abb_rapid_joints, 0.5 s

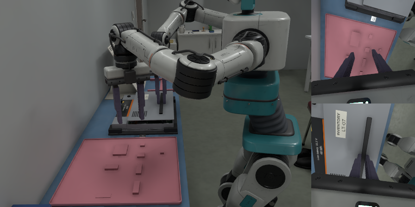R joints 107 6 -109 95 -73 72 -23, 398 26 69, 0 -1 -100, -96 -29 0, 13. L joints 86 75 -72 113 95 -103 -13, 387 367 137, -1 0 -100, -78 -62 1, 60. Torso joints 354. Base. Camera 19 1152 503, 32 -88 -35, -94 -32 -4
T_ROB_R: MoveAbsJ [107.4,6.1,-109.1,95.3,-73.4,72.4,-23.1], vmax, fine, tool0;
T_ROB_R: g_MoveTo 13.4;
T_ROB_L: MoveAbsJ [85.7,75.0,-72.2,113.5,94.8,-103.1,-12.6], vmax, fine, tool0;
T_ROB_L: g_MoveTo 59.6;
Set_torso [354.0];
Set_base [0.0,0.0,0.0];

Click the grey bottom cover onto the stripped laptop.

T_ROB_R: MoveAbsJ [106.9,6.0,-109.6,95.4,-74.2,71.6,-22.8], vmax, fine, tool0;
T_ROB_R: g_MoveTo 0.0;
T_ROB_L: MoveAbsJ [85.6,75.0,-72.2,113.5,94.8,-103.0,-12.7], vmax, fine, tool0;
